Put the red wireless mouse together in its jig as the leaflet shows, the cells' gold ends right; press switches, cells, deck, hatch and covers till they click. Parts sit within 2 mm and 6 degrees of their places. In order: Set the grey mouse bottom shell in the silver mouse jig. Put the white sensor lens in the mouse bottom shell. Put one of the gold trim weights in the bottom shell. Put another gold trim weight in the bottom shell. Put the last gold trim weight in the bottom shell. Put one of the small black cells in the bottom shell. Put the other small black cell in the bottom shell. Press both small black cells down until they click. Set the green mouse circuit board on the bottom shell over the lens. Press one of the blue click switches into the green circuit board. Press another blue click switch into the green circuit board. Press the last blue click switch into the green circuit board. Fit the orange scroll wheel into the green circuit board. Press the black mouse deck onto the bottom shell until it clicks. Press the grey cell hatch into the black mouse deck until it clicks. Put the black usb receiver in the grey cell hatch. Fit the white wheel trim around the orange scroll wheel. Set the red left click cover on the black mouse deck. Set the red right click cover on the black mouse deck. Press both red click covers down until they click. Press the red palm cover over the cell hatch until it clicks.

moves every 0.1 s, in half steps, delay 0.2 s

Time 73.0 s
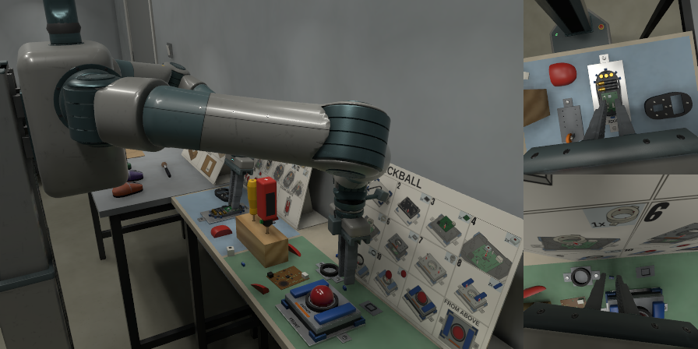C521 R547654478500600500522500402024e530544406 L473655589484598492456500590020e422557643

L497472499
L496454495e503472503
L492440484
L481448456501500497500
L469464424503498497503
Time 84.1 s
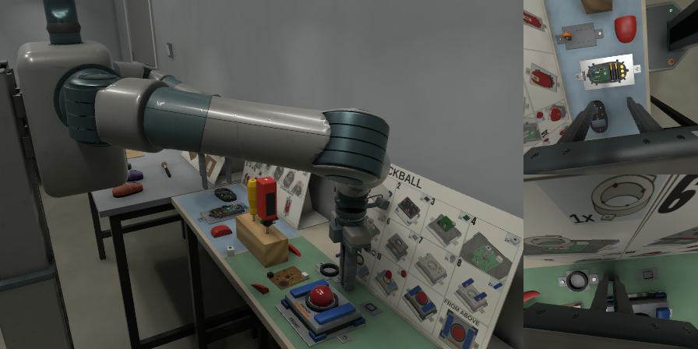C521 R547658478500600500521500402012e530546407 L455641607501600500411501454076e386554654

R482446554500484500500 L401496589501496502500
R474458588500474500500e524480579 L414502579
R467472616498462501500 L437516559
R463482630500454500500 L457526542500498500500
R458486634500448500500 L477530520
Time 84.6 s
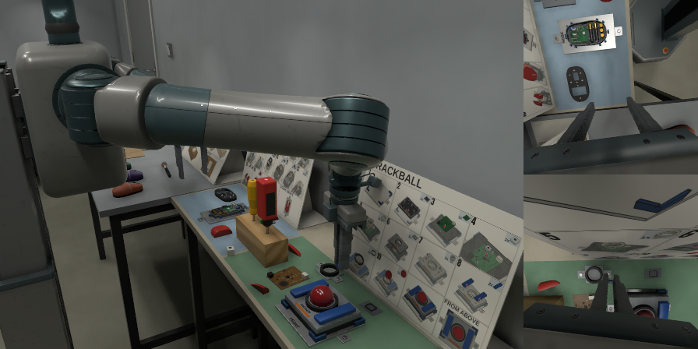C521 R544648488500600500531500405012e532542411 L435640624500600500412500453076e361549654

R453488633502444499500e515500628 L489524506
R448486631502444499500 L497514499
R443486628502442499500
R436486626500444500500
R434488625500442500500e489506626
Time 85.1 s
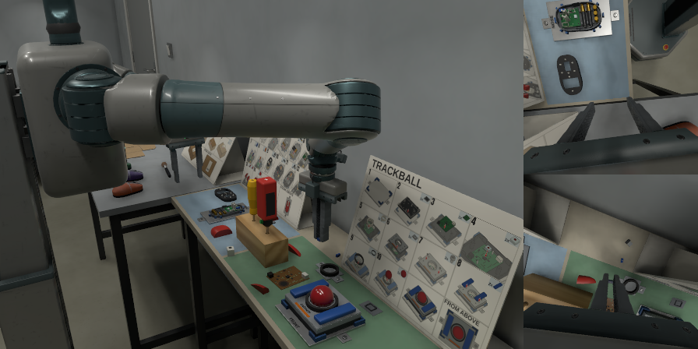C521 R535646517500600500565500424012e536541438 L431645628500600500412500452076e355549653

R429488622502444499500e482504626
R428488621502444499500e476502626
R423488618502444499500e470506621
R420486615502442499500e465506619
R417484614502442499500e460506614
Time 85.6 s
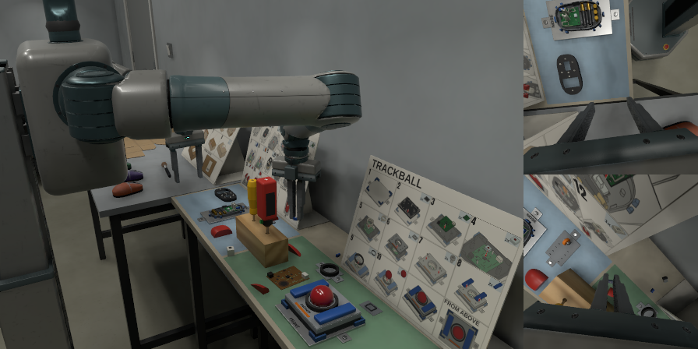C521 R520643544500600499591500457012e533542464 L431645628500600500412500452076e356548653

R414486610502442499500e453506614
R409486608500444500500e446508617
R404488605500444500500e440508612
R400488600502444499500e438510605
R399486596502444499500e431510605
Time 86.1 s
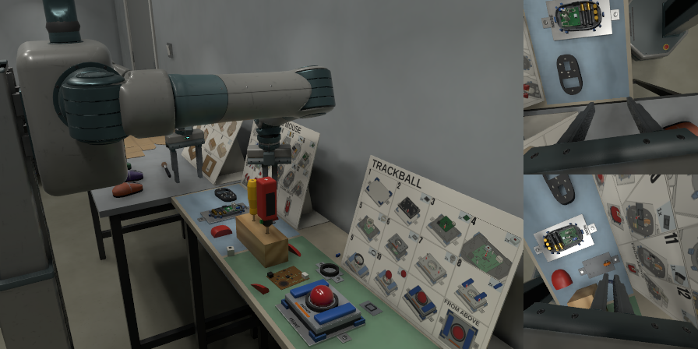C521 R500641570500600499600500503012e521543494 L431646628500600500412500452076e355549653

R398490588502450499500e430512595
R403492582502456499500e428514589
R414496572503468501500e433518577
R427510560501478502500e437524565
R452532539502488499500e452534545
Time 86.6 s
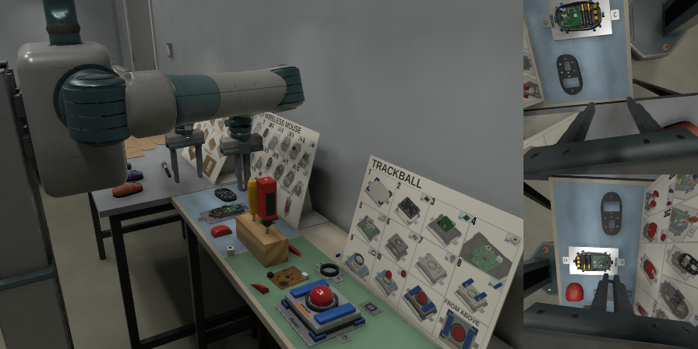C521 R481639588501600500593500536012e510544510 L431645628500600500412500452076e355549653

R473554521502492499500e465544528
R489566506e477548514
R498564501e480546511
R499548496
R499532498
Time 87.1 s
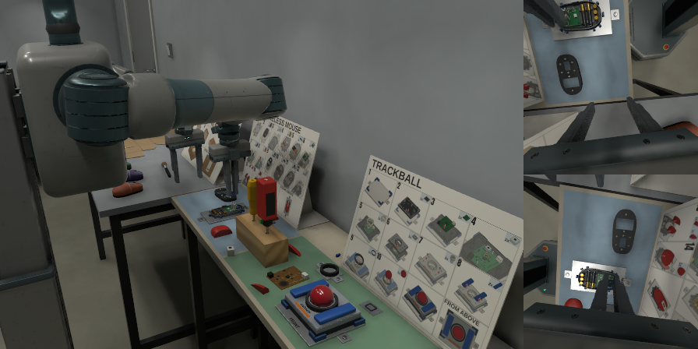C521 R472650595500600500590500544012e499553520 L431645628500600500412500452076e356549653

R499516496
hold
hold
hold
hold
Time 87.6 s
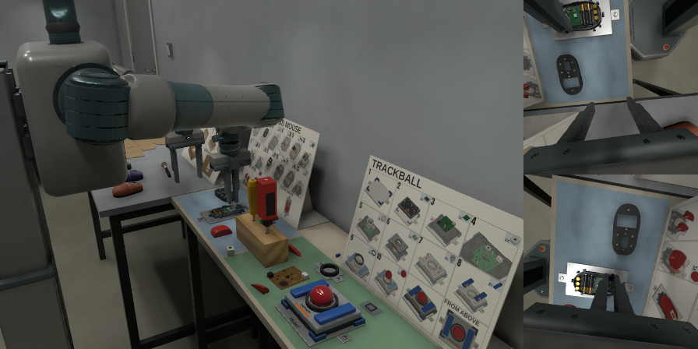C521 R473654595500600500590500544012e499556520 L431645628500600500412500452076e356549653

hold
L499496496
R499498496
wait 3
R502498493
R506500492498498501500
R506502492
R503504495 L501498496
hold
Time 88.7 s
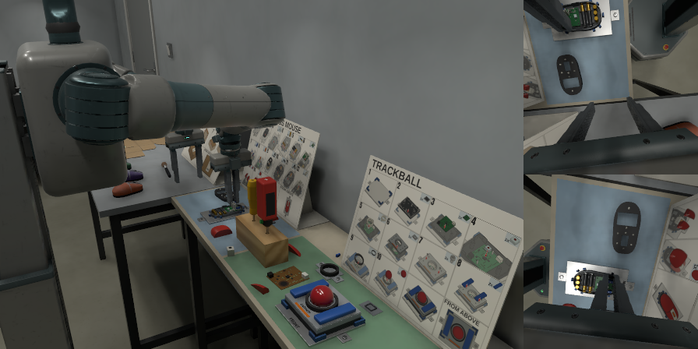C521 R473654594500600500590500545012e499556519 L431645628500600500412500452076e356548653

hold
R499500496
hold
R499500496
R499498496500502500500
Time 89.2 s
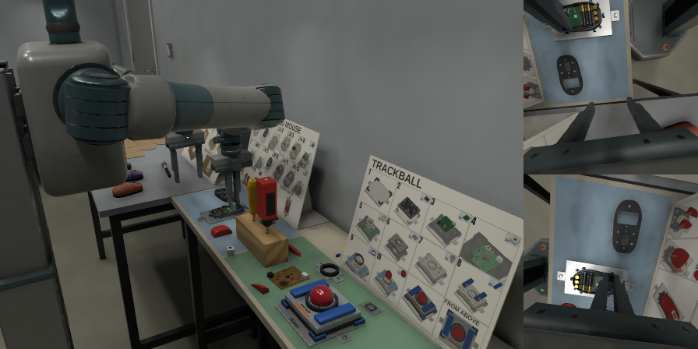C521 R473655594500600499589500545012e499556519 L431645628500600500412500452076e356549653

R499500496
R499502496
hold
hold
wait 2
R499504498
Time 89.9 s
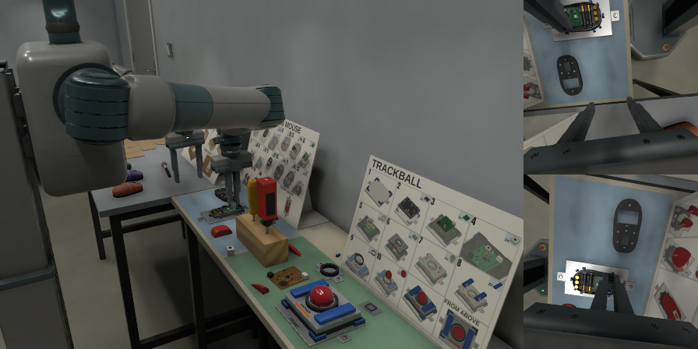C521 R473656594500600499590500544012e499557519 L431645627500600500412500452076e356549653

R499508498
R499510498
R499512498
hold
R499512496
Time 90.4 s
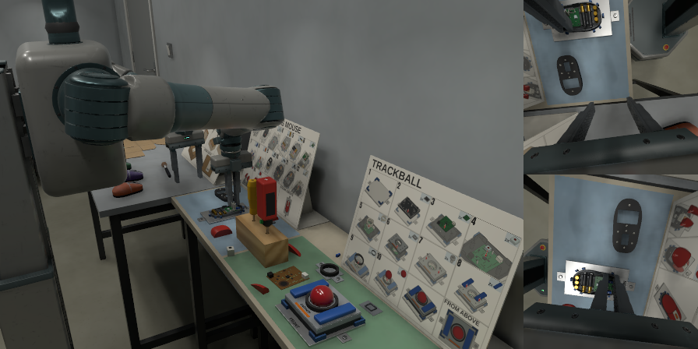C521 R473656594500600499590501544012e499557519 L431645627500600500412500452076e356549653

hold
hold
R499504496
R499500496
R499498496
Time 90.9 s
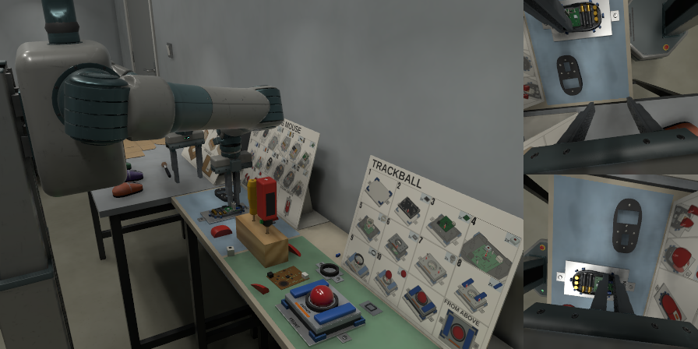C521 R473656594500600499590500544012e499557519 L431645627500600500412500452076e356549653

R499498496502500499510
R499498496502500499506
R499496496
hold
R499494498
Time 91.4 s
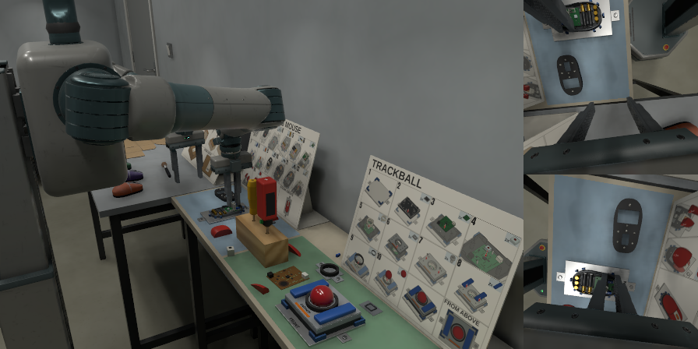C521 R473656594500600500590500544018e499557519 L431645628500600500412500452076e356549653

R499486498
R499472498
R501450496500502500500
R506436487500504500500e515458495
R527442466497510499500e530454477
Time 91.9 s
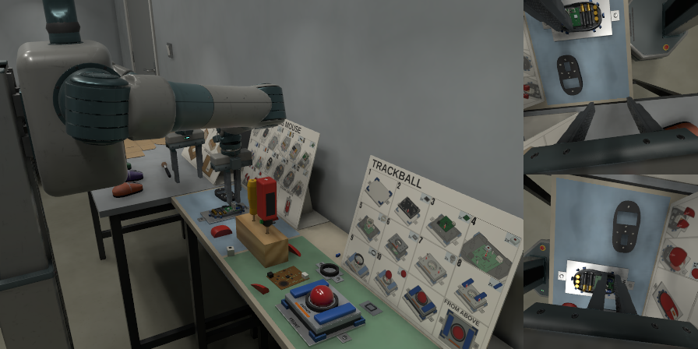C521 R473653594500600500590500544018e500556519 L431645628500600500412500452076e356549653

R548458442497518499500
R573478415497530497500
R586488398497542497500 L499498498
R595494391496550495500e570478412
R596496388494554496500e564478412
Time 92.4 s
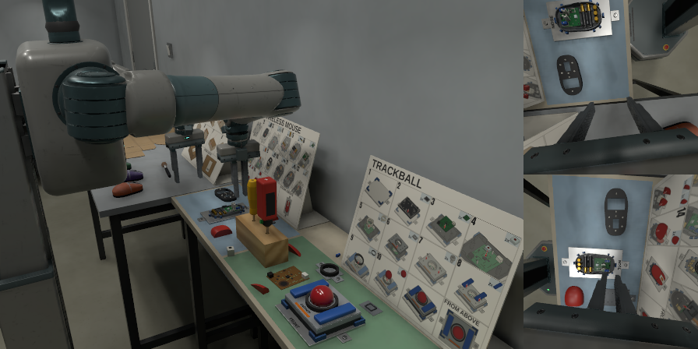C521 R482644584501600499595499532018e508547512 L431645628500600500412500452076e356548653

R594498389494556494500e556480414
R596498388494556494500e553484407
R595500387496556493500e549486406
R598500388497556492500e543484408
R596502388497556491500
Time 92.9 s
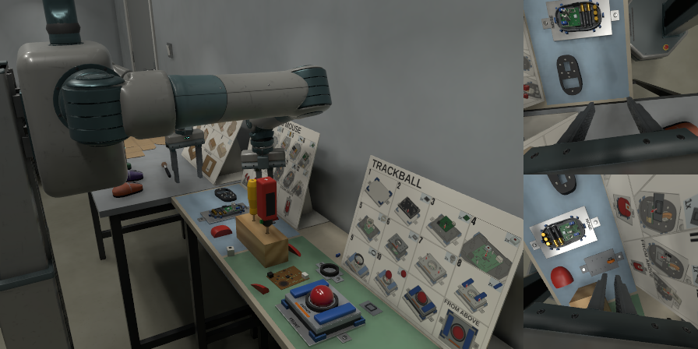C521 R503644561504600495600495492018e522543492 L431645628500600500412500452076e355549653

R596502388497556491500
R595504387497554491500
R595506387497554491500e525496410
R595506391499554490500e520494413
R590508397499552490500
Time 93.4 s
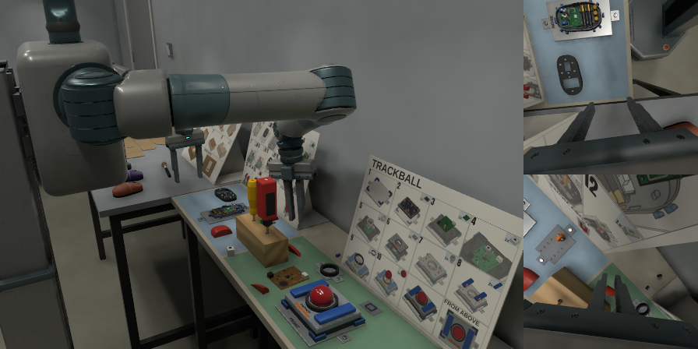C521 R524645538508599490588489453018e531540471 L431645628500600500412500452076e356548653

R582510404499544492500
R571516416499534492500
R554524434500522494500
R537532454499514496500
R519534475
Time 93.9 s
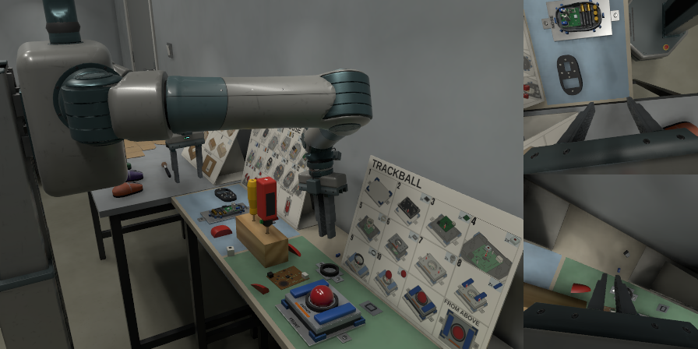C521 R543647518510599487566484427018e535540452 L431645628500600500412500452076e355548653

R509528489
R503516495e499508511
R499506498
hold
hold
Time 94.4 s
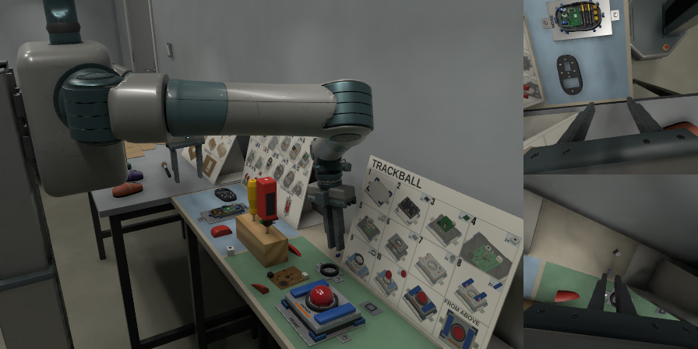C521 R547653513510598486563483424018e535544449 L431645628500600500412500452076e355548653

hold
R499504496502502499500
R499508498502504499500
R499514496
R499516498
R499518498
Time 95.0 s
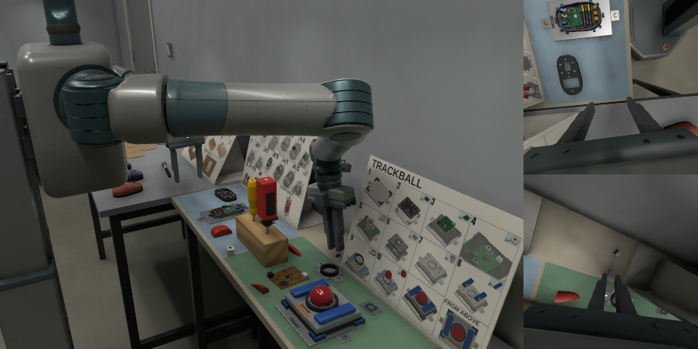C521 R546654513511599486562483424018e535544449 L431645628500600500412500452076e355549653

R499518498
R499516498
R499512498
hold
R499502496499500498482
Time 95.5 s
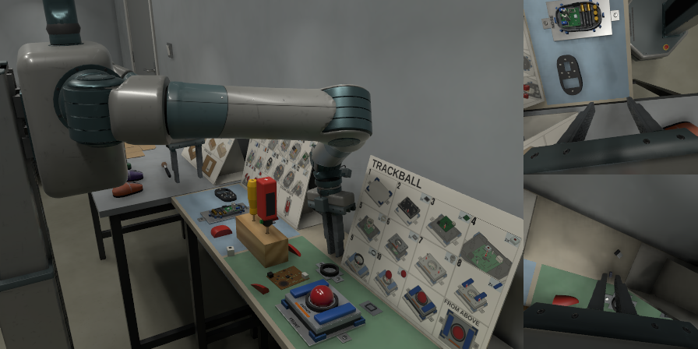C521 R546658513510599486562483423018e535546450 L431645628500600500412500452076e355549653

hold
R497500497
hold
hold
R499500498
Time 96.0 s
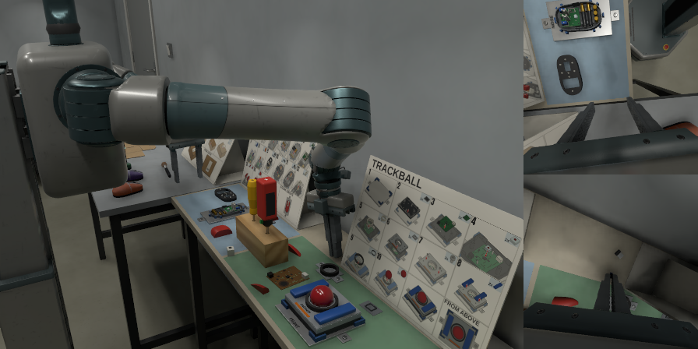C521 R546659513511598486562482423005e535547450 L431645628500600500412500452076e355549653

R499496498
R499486498
R497472499
R491448505503502501500
R480428515e502456499
R454418540503504503500e500452519
R429416566503506503500e495452544
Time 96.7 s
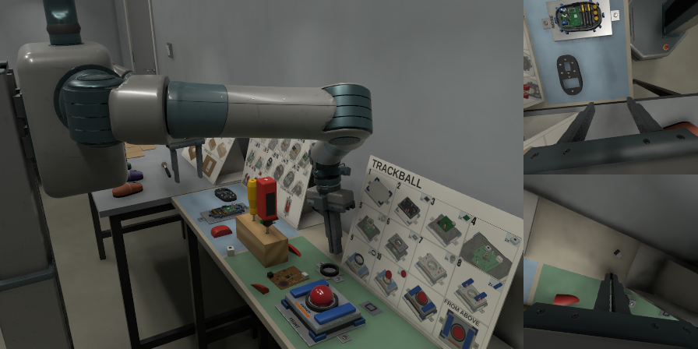C521 R546654514511599487561483423005e535543449 L431645628500600500412500452076e355549653

R406424586505508503500e492462566
R395430596505510503500e489470575
R388444600506510504500e484476585
R386456603508510506500
R383472604508510506500
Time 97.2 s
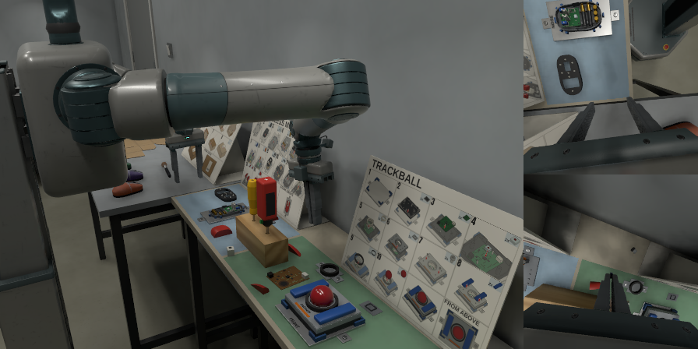C521 R531638528509599489558486420005e534535458 L431645628500600500412500452076e355548653

R381480606508510506500
R381494606506510504500e462512609
R380500609508510504500e454518616
R380506609508510506500e450524611
R380510609508510506500e445528607
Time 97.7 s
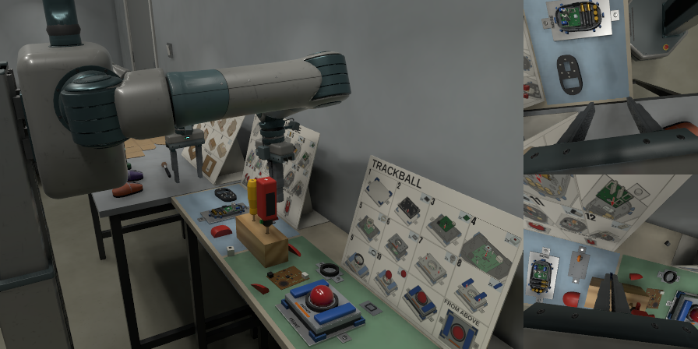C521 R507632550505600493552492415005e528534479 L431645628500600500412500452076e355549653

R386516603508510506500
R391520597508508504500
R406524586507506502500
R420530571505504503500
R447548545e456544550
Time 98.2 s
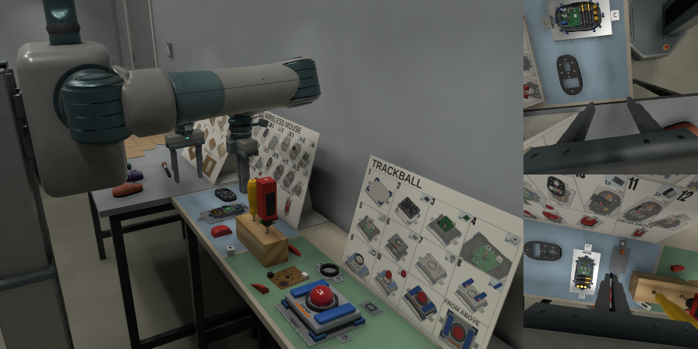C521 R482635573501600497546497411005e516540502 L431645628500600500412500452076e356549653

R470564525504502501500e468548532
R488572508e478548518
R496568501
R499550498
R499534496
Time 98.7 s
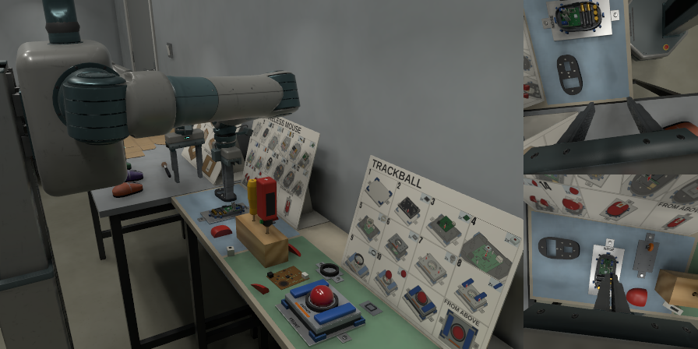C521 R470648584500600500544500410005e507551513 L431645628500600500412500452076e356548653

R499516496500500500500
hold
hold
hold
R500498500
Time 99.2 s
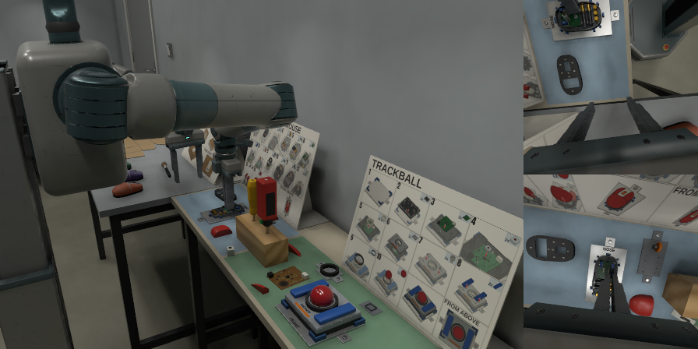C521 R470654583500600500544500410005e506554513 L431645628500600500412500452076e356548653

R502500499
R502502499
R501504497
hold
hold
R499500498
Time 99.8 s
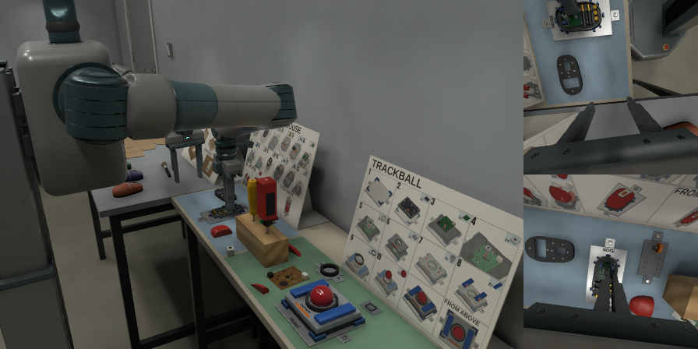C521 R471655584500600500544500410005e506555513 L431645628500600500412500452076e356548653

R497500497
R497502499
R497502497
hold
hold
R499506498
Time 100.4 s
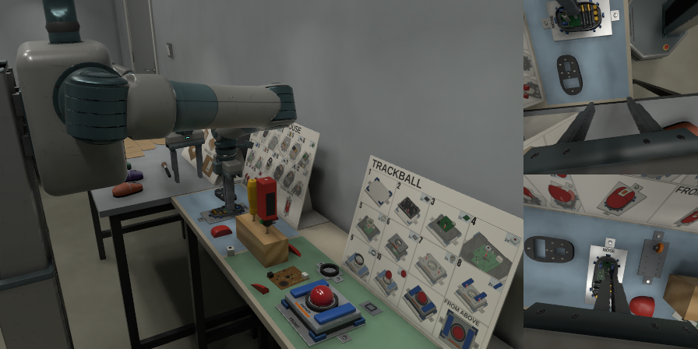C521 R471655584500600500544500410005e506555513 L431645628500600500412500452076e356548653

R499508498
R499510498
R499514498
hold
hold
hold
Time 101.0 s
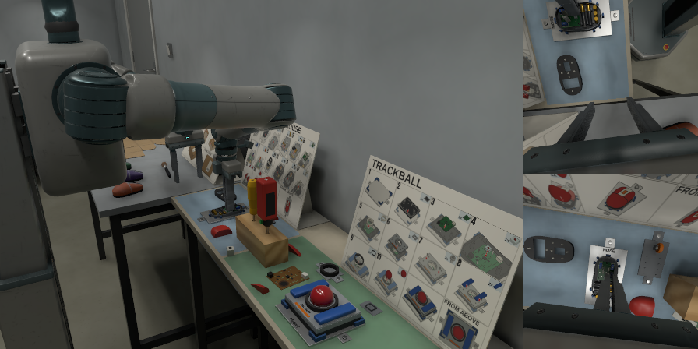C521 R471655584500600500544500410005e505555513 L431645627500600500412500452076e356548653

R497506497
R499500496
hold
R499500496501500502510
R497498497500500500508
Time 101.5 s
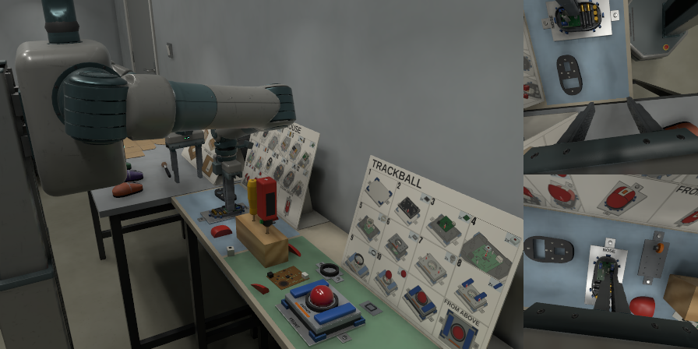C521 R471655584500600500544500410005e506556513 L431645628500600500412500452076e356548653

hold
hold
R499496498
R499486498
R501474497
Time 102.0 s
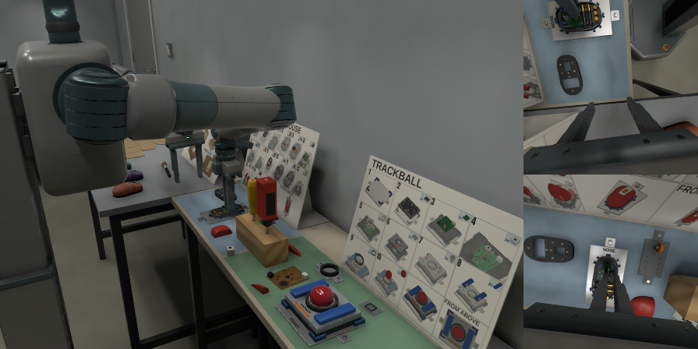C521 R471655584500600500544499410013e505556513 L431645628500600500412500452076e356548653

R504454494e509470497
R512442492e517460488
R540446481e529460474
R568460469500500500504e539474458
R599478455e550482439
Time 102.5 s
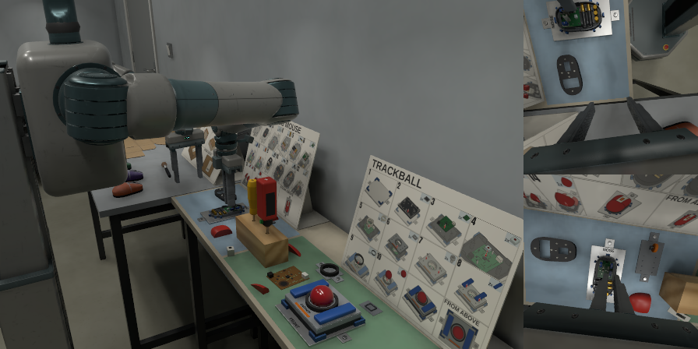C521 R471649583500600500544500410013e507551512 L431645628500600500412500452076e356549653

R612490450e551492431
R610500451e545498437
R597508455e534504449
R569522467
R544530479
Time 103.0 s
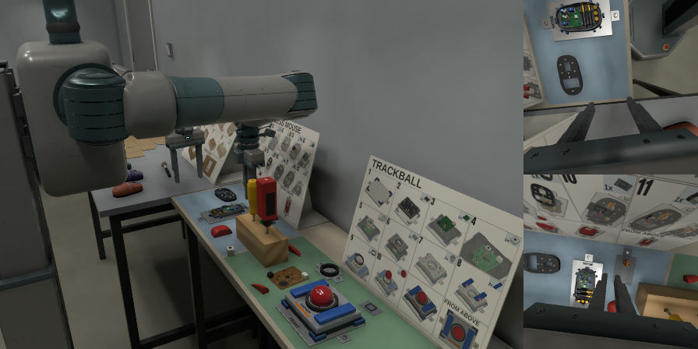C521 R491644576500600500544500410017e517547500 L432645628500600500412500452076e356549653

R520534489
R509526495
hold
R499506496
hold
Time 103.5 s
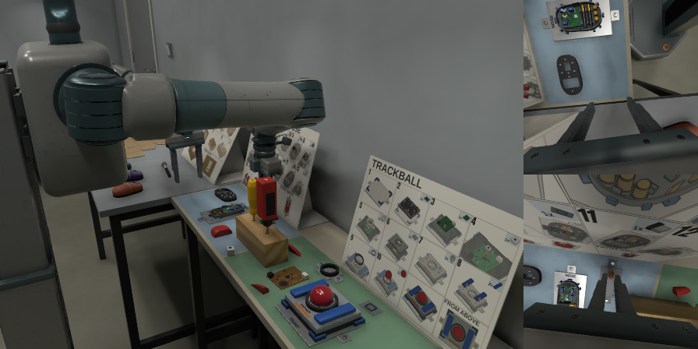C521 R501650572500600500544500410017e520550495 L431645628500600500412500452076e355549653

hold
hold
R499502498
R499508498
R499512498
R499514498
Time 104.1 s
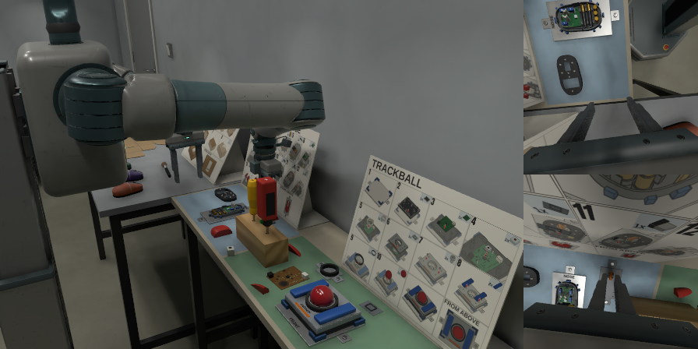C521 R501651571500600500544500410017e520551495 L431645628500600500412500452076e356549653

R499514498
R499512496
hold
R499502496502500499483
R499500498
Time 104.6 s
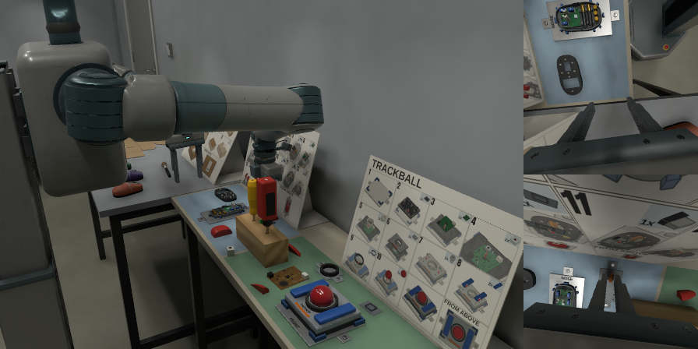C521 R501654572500600500544500410017e519553496 L431645628500600500412500452076e356549653

R499500498
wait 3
R499496498
R499488498
R499474498
R496454499
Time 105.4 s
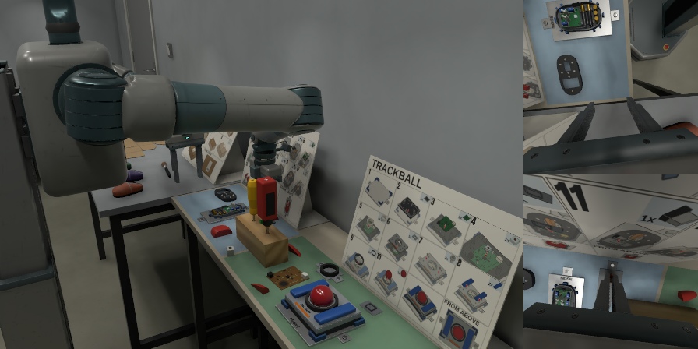C521 R501655571500600500544500410006e520553495 L431645628500600500412500452076e356549653

R487440504e501462508
R463442521e488466527
R435454538e472476549
R409468557e454490572
R397478563e444498579
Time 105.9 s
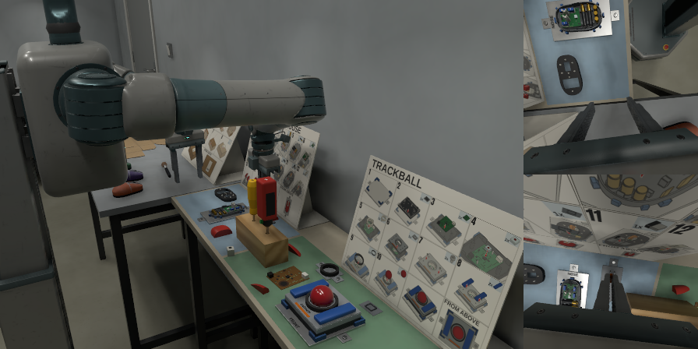C521 R499646573501600501544500410006e520547496 L431645628500600500412500452076e356549653

R400486562e443504576
R413494554e446510566 Le504496501
R435512538e455520549
R458522525e465524535
R478528509e479524520
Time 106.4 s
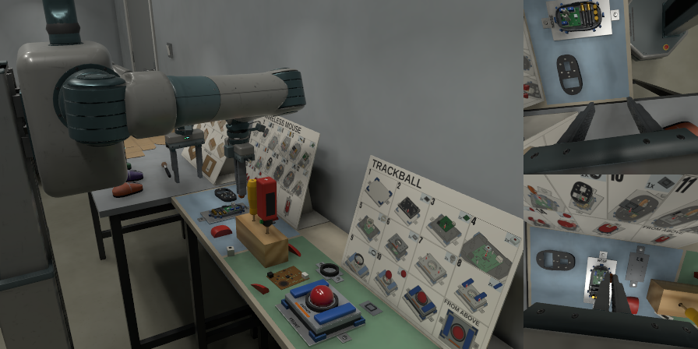C521 R479642585501600500544500410006e509546511 L431645628500600500412500452076e356549653

R491524503
hold
R497504499501500502500
hold
hold
